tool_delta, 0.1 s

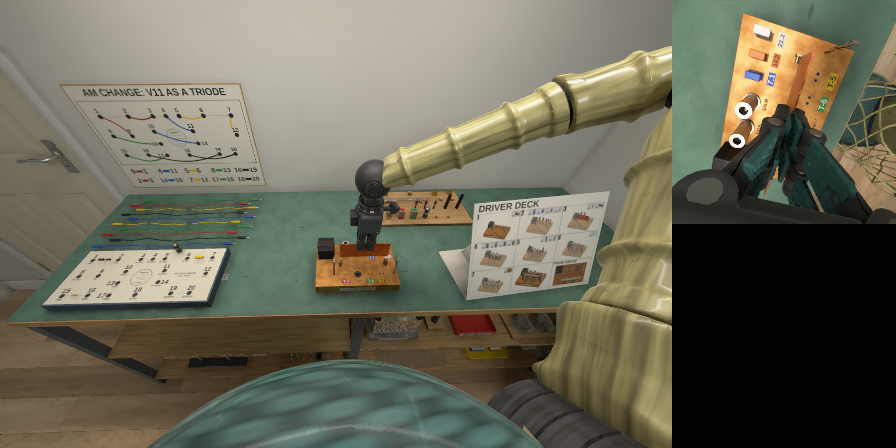R 86 534 447, 0 100 0, 2 0 -100, 1. Base. Camera 680, 0 71 71, 100 0 0

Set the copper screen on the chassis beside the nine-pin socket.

R500500508500497500499 B500500500
